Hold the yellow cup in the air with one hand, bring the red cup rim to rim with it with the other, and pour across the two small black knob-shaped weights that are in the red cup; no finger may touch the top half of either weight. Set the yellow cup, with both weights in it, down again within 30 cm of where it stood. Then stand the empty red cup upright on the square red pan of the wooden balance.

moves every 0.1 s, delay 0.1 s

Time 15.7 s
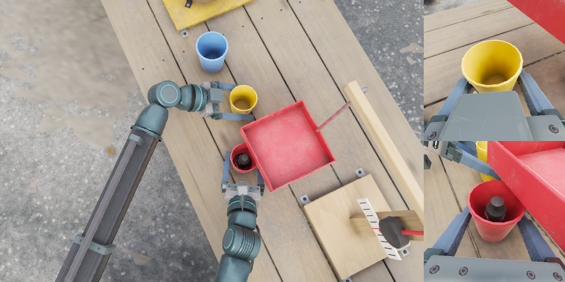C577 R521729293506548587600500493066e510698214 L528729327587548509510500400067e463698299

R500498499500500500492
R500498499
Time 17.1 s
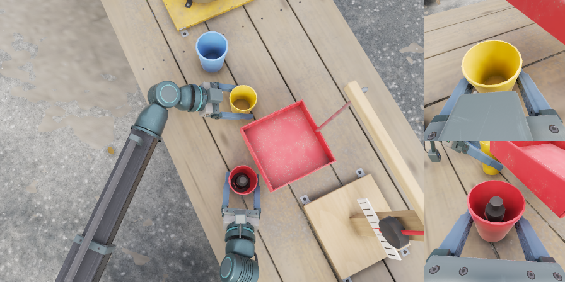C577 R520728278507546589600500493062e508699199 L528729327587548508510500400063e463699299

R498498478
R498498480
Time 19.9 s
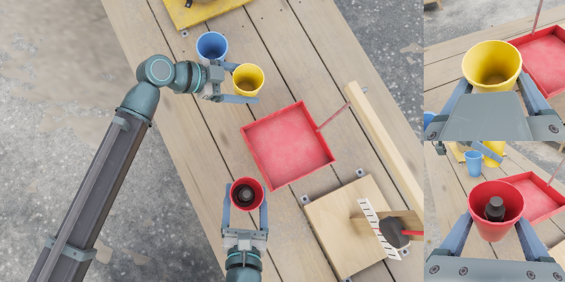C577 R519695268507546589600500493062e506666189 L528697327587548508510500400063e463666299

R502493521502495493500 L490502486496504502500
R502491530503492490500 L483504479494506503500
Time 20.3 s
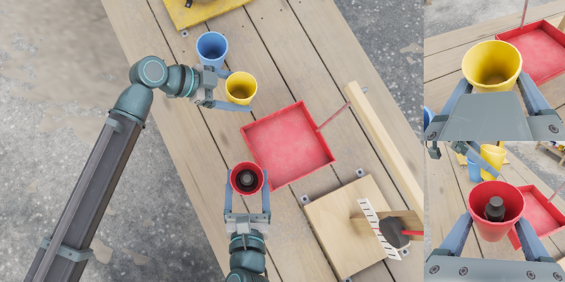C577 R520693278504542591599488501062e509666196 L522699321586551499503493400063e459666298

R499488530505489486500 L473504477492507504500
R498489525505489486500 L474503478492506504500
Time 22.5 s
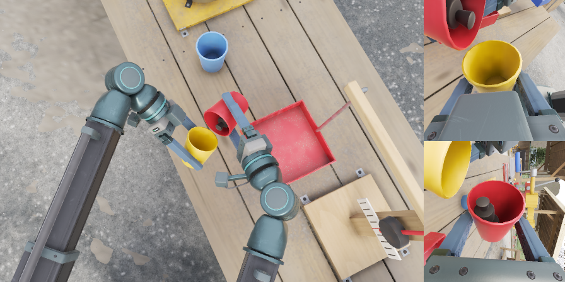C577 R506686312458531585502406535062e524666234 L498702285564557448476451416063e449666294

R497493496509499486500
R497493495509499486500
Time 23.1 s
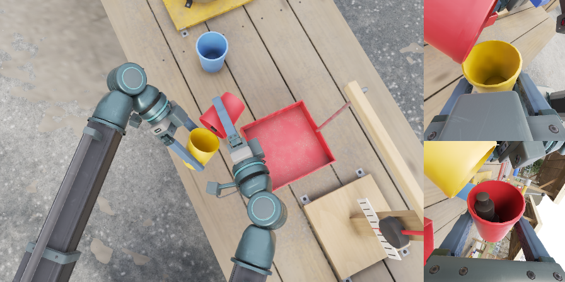C577 R504683310465527590470406517062e519666230 L499702285563557448476450417063e450666294

R498495496506501489500
R498495496505501489500
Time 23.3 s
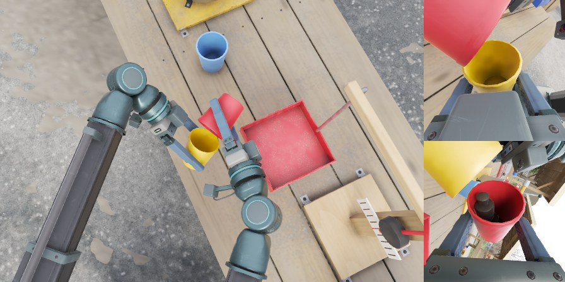C577 R504683309469526591462408513062e517666228 L499702285563557448476450417063e450666294

R498495496505501489500
R498495496505501489500
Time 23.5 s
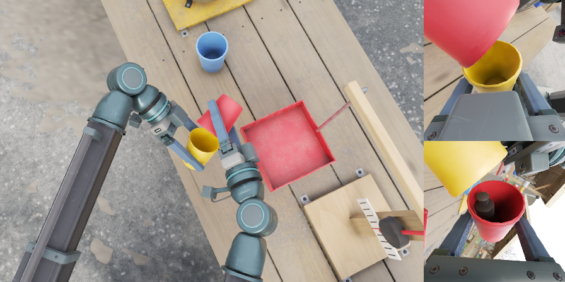C577 R503682309471525592455411510062e515666227 L499702285563557448476450417063e450666294

R498495496505502489500
R498495496504502490500
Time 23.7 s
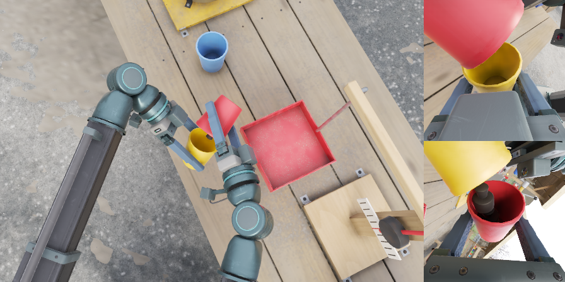C577 R503682308474524594447415507062e513666225 L499702285563557448476450417063e450666294

R497495496504502490500
R498496497503502492500
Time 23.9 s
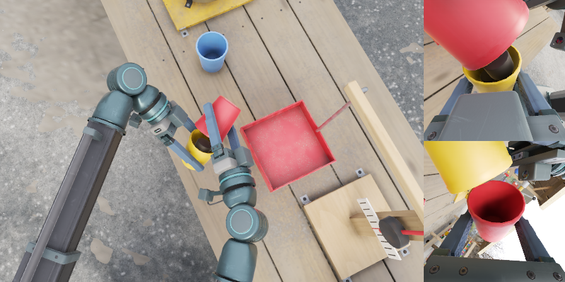C577 R502681307478523595441420506062e511666224 L498702285563557447476450417062e450666294

R499497498502502494500
hold
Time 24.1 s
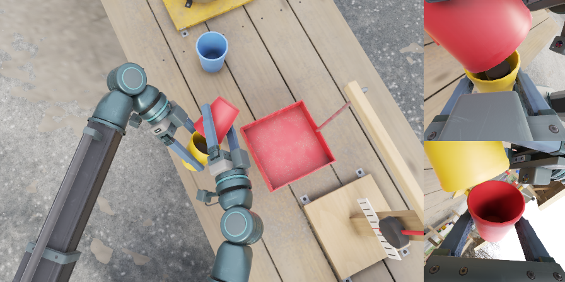C577 R502681307480522595436423505062e508666223 L499702285563557448476450417062e450666294

L500497499500500500492
hold
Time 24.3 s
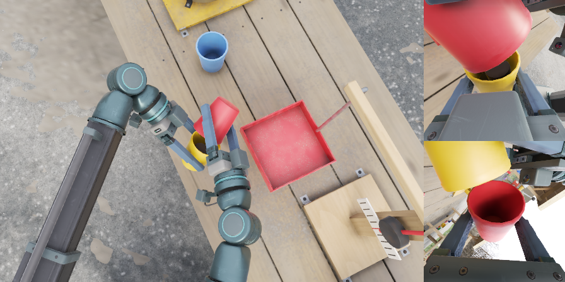C577 R502681307481522596435424505062e508666222 L499702285563557448476450417061e450666294

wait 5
R502498498500501504500 L497498501
R504497497499501508500 L493498503
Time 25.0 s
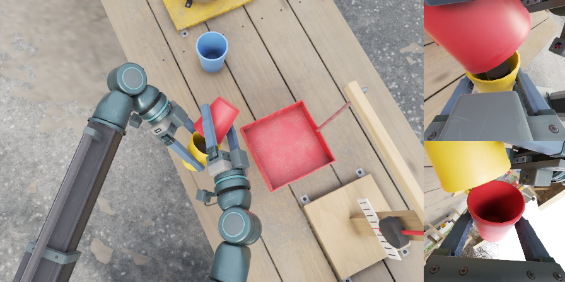C577 R502681307481522596435424505062e508666223 L499702285563557447476450417061e450666294

R505497496498502512500 L490498505501499499500
R507497496498503516500 L489498506
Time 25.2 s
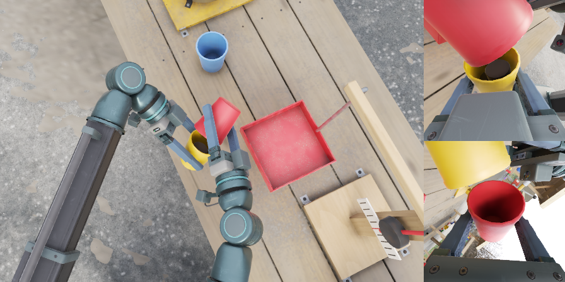C577 R503681307481522596440420507062e509666222 L497702285563557448476450417061e449666294

R507496495497503518500 L490498506
R506496495497503518500 L492498507501499499500
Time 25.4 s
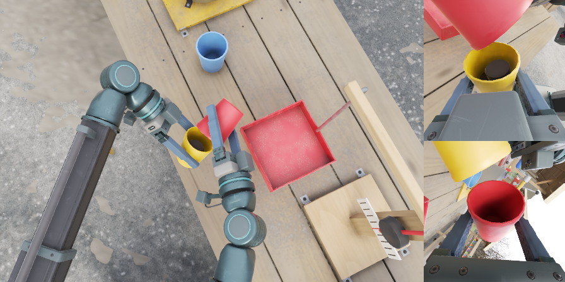C577 R505680306480522596453412510062e511666221 L494702287564557449476451416061e446666296

R504496496497503518500 L493498508
R504496496497504518500 L494498508501499499500
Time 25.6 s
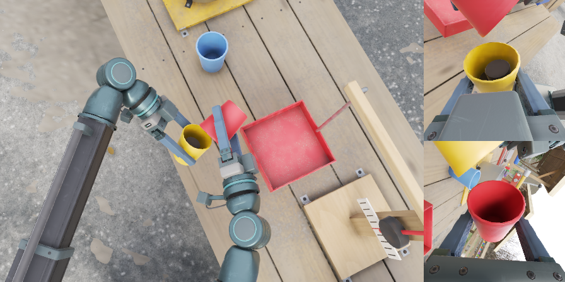C577 R506680305480521596463408513062e512666221 L493702289565557449476452416061e445666296

R504496496497504518500 L496498508502499499500
R503495496498503517500 L498498508502498499500
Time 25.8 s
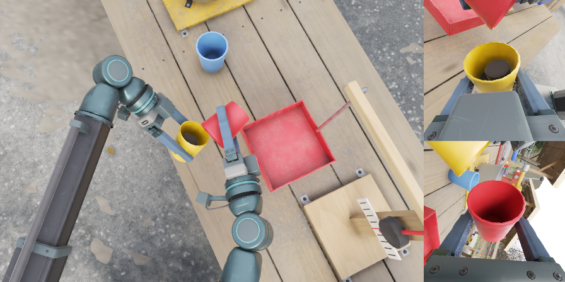C577 R507680304479521596476404516062e513666220 L492702291565557450477453415061e443666298

R502495496498503517500 L500498509502498499500
R501496495497503518500 L501498510502498498500
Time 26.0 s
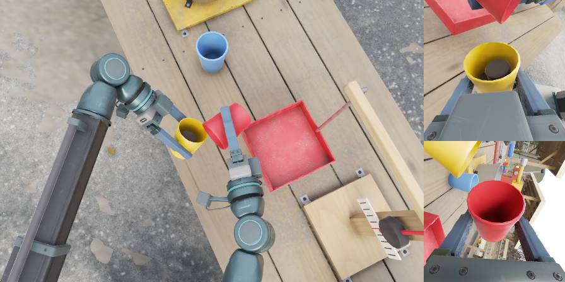C577 R508679303479520596493402519062e514666219 L492702293567557453478454414061e442666299

R500496495497503518500 L503497511502498498500
R500495496498503517500 L504497511502498498500
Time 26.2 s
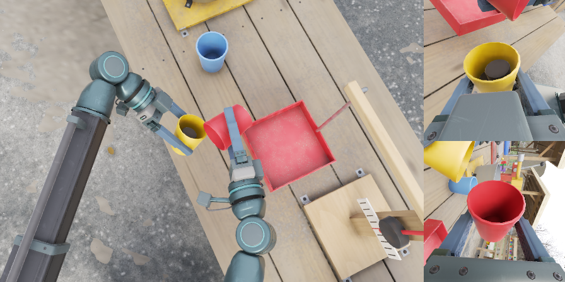C577 R508679303479519596504402521062e514666219 L492702295568557454478456413061e442666299

R499495496498503517500 L506498511503498498500
R499495496497503518500 L507498511503498498500
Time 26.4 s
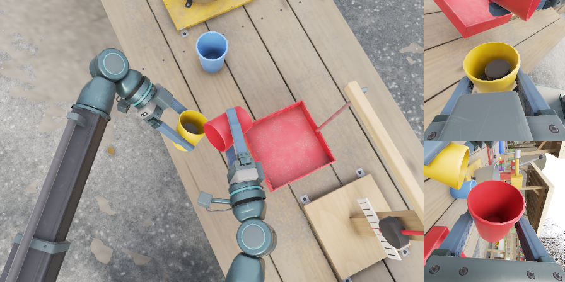C577 R508678302478518596520405523062e514666217 L493702298570557456479458412061e442666301

R498495496497503518500 L508497512503497498500
R497496496497503518500 L509497513503497498500
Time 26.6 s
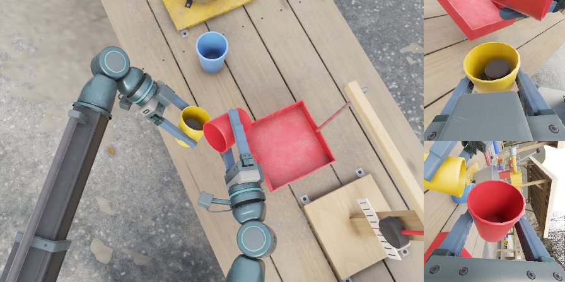C577 R508678301478518596531408524062e514666217 L494702300571557458480460411061e442666302

R497496495497504518500 L510497512504497498500
R497495495498504517500 L511497513504496497500
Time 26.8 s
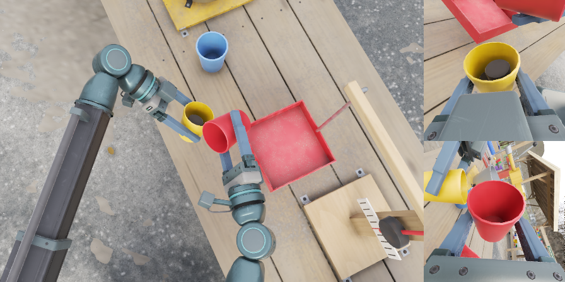C577 R507677301478517596544414525062e513666216 L496702303572557461481462409061e443666303

R496495495498503517500 L512496514504496497500
R496496495497503518500 L513496514505496497500
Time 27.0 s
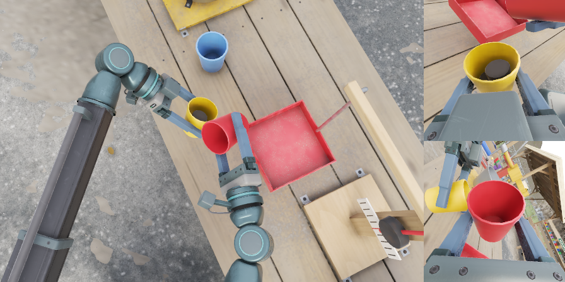C577 R506676299479516596558423525062e512666215 L500702307575557466484466407061e445666304

R496496495497503518500 L514496514505496497500
R495495495498503517500 L514495515505495496500
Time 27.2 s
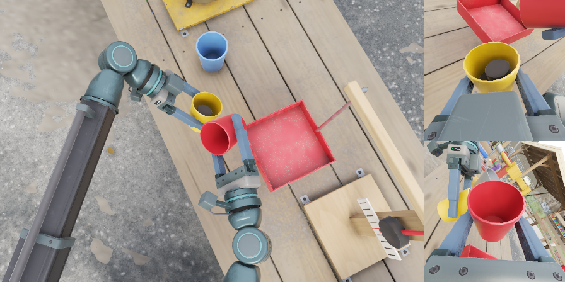C577 R506676299479515596566430526062e512666214 L502702310577556469485469406061e446666305

R495496495498503517500 L515494516506495496500
R495496495497503518500 L515493515506495496500
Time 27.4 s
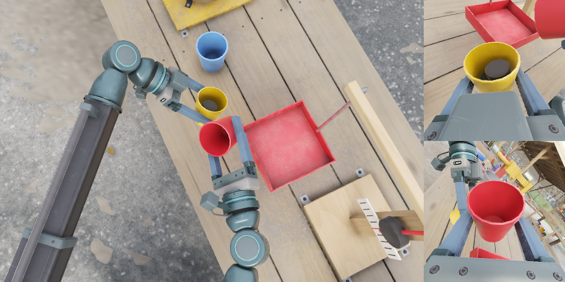C577 R505676298479514597576440525062e511666213 L505701313579555474488473405061e447666305

R495496495497503518500 L515492515506494496500
R495496494497503517500 L515492516507494496500
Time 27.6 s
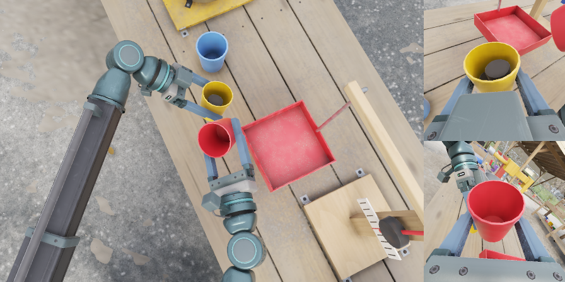C577 R504675297479514597584452525062e510666212 L509701317582554479491477403061e449666305

R496496494497504518500 L515491516508493496500
R497496494497504518500 L514489517508493495500
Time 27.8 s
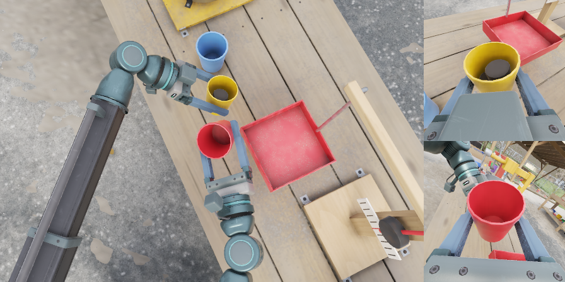C577 R503675296480513597590464524062e508666211 L512699320584552486494483402061e451666305

R496496493497503517500 L512487517509493494500
R497496493497503517500 L510486516509492495500
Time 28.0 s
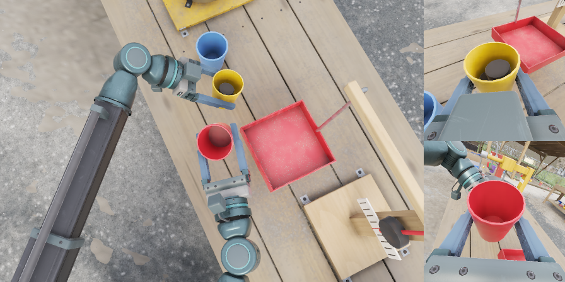C577 R502675295481513597595477521062e507666210 L516698324587549494499489401061e452666304

R498496494498502514500 L507487513508493495500
R499497495499502510500 L504489509506495496500
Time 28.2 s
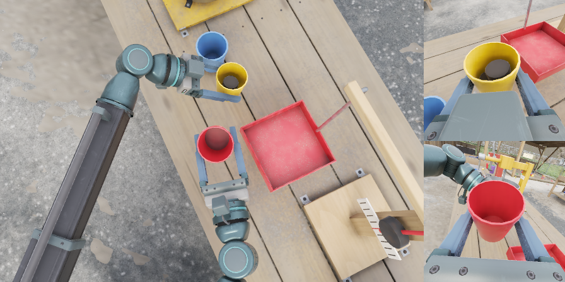C577 R501674294482513597598491520062e506666208 L518696328589546502505495400061e453666303

R500498497499501505500 L502494505503497498500
R500498498 L500496500
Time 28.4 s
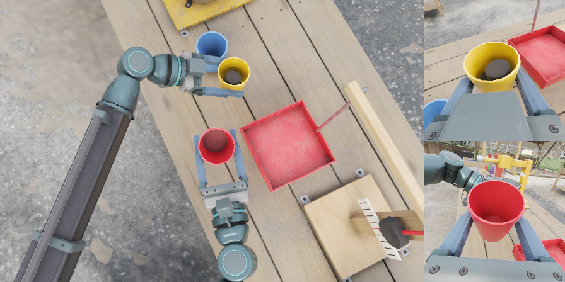C577 R501674293482512598598500518062e506666207 L519694331590543508509500400061e454666301

hold
hold
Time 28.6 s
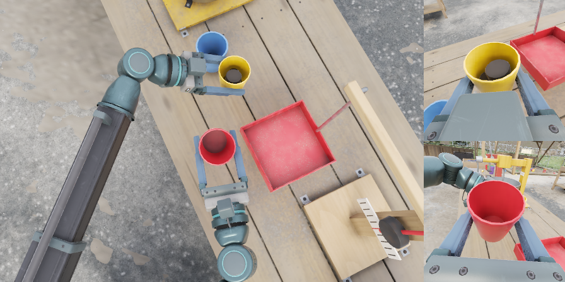C577 R501674292482512598598500518062e506666207 L519693331590543509510500400061e454666301

hold
R500501499e500503501 L500501499e500503501
R500507499e500509501 L500507499e500509501
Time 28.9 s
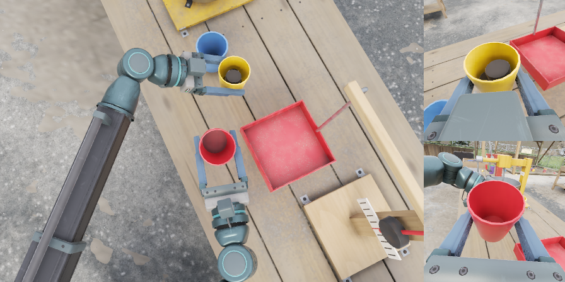C577 R501674292482512598598500518062e506666207 L519693331590543509510500400061e454666301

R500514499e500516501 L500514499e500516501
R499520499e500520501 L499520499e500520501
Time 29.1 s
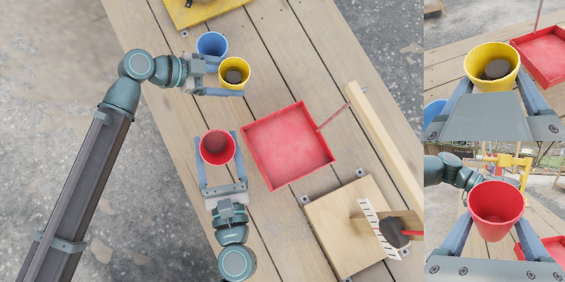C577 R501676292482512598598500518062e506668207 L519695331590543509510500400061e454668301

R499525499e500522501 L499525499e501522501
R499526499e500522502 L500525499e502522501
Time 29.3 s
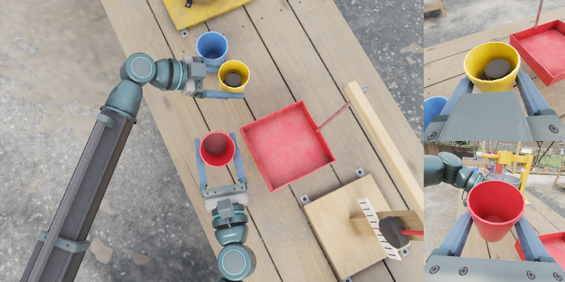C577 R501682292482513598598500518062e506675207 L519701331590543509510500400061e454675301

R500523499e500522501 L500522499e501522501
R500522499e500522501 L500521499e500522501
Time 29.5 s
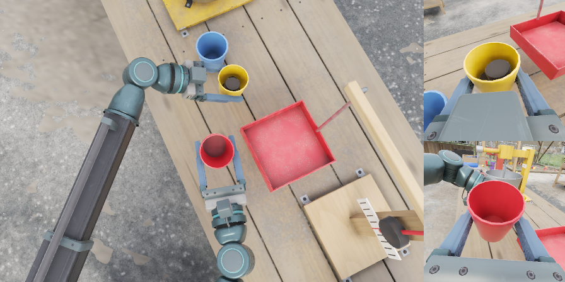C577 R501687292482514597598500518062e506678207 L519706331589544509510500400061e454678301

R500522499e500521501 L499522500e500521501
R500522499e500522501 L500522500e500522501
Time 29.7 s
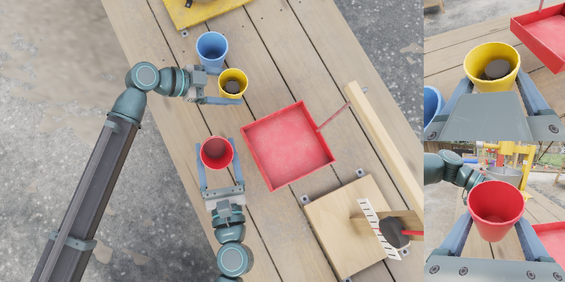C577 R501693292482514597598500518062e506685207 L519712331589544509510500400061e454685301

R500522500e500522501 L499521499e500522501
R500521499e500522501 L499521499e500522500
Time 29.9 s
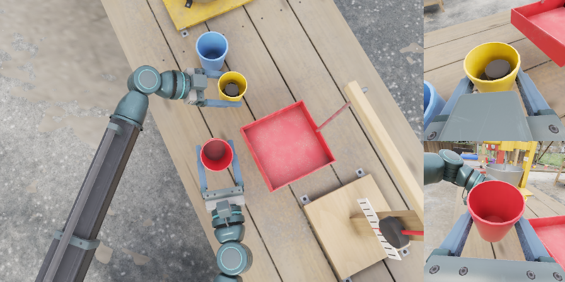C577 R501697292482514597598500518062e506688207 L519716331589544509510500400061e454688302

R500522499e500522501 L500521499e500522501
R500520499e500522501 L500519499e500522501
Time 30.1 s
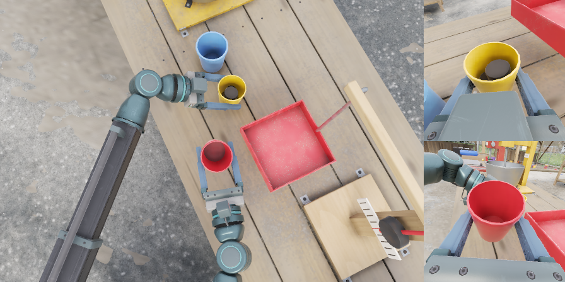C577 R501702292482514597598500518062e506693207 L519721331589544509510500400061e454693301

R500515499e500521500 L500515499e498521500
R499508499e500513500 L499507499e498513501
